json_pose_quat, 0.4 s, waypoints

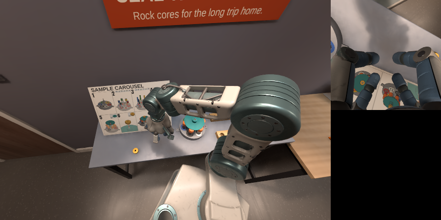R 216 363 125, 0 0 -100, -33 94 0, 40, tips 0 -29 157, 30 0 157, 0 30 157, -29 0 157. Base. Head 31 55. Camera 2 200 714, 49 29 -82, 51 -86 0
{"arm": {"position": [0.216, 0.363, 0.125], "rotation": [0.002, -0.167, 0.986, -0.002], "gripper": 0.040, "thumb": [0.000, -0.029, 0.157], "index": [0.030, 0.000, 0.157], "middle": [0.000, 0.030, 0.157], "ring": [-0.029, 0.000, 0.157]}, "base": [0.000, 0.000, 0.000], "head": [0.537, 0.963]}

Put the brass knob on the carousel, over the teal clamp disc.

{"arm": {"position": [0.094, 0.452, 0.069], "rotation": [0.001, -0.323, 0.947, 0.000], "ring": [-0.030, 0.000, 0.157]}}
